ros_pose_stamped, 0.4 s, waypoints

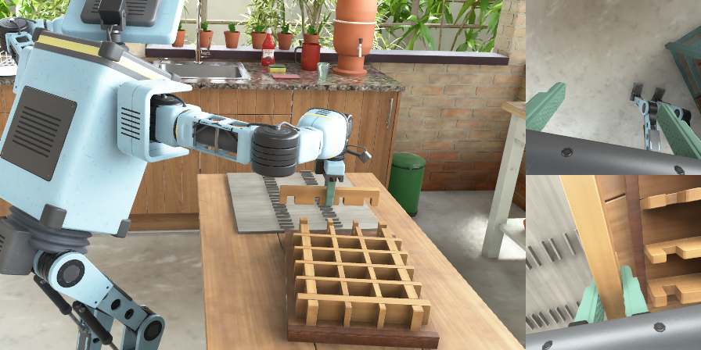R 388 -544 111, 0 1 -100, -75 -66 -1, 20. L 409 437 240, 0 0 -100, 0 -100 0, 110. Base. Camera -777 -1239 706, 73 58 -37, 64 -77 5
right_pose: {position: {x: 0.3879, y: -0.5443, z: 0.1114}, orientation: {x: -0.912, y: 0.410, z: 0.001, w: 0.005}}
right_gripper: {position: 0.0197}
left_pose: {position: {x: 0.4088, y: 0.4371, z: 0.2405}, orientation: {x: 1.000, y: 0.001, z: 0.000, w: 0.000}}
left_gripper: {position: 0.1100}
base: {forward: 0.0000, left: 0.0000, turn_left: 0.000}

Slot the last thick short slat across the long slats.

right_pose: {position: {x: 0.3491, y: -0.6185, z: 0.1038}, orientation: {x: -0.901, y: 0.435, z: -0.001, w: 0.001}}
right_gripper: {position: 0.0000}
left_pose: {position: {x: 0.4088, y: 0.4372, z: 0.2406}, orientation: {x: 1.000, y: 0.001, z: 0.000, w: 0.000}}
